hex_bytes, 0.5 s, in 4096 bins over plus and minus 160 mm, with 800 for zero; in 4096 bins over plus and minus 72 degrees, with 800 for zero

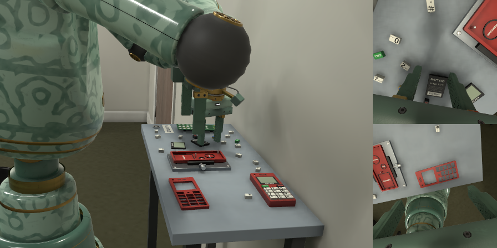R 26 248 797, 0 100 0, 19 0 -98, 110. L 88 394 1079, 0 100 -1, -84 0 -54, 46. Base. Camera 1196, 2 31 95, 100 -6 0

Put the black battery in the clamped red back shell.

8008008008008008000006A286F6968097FD7CC950800800800
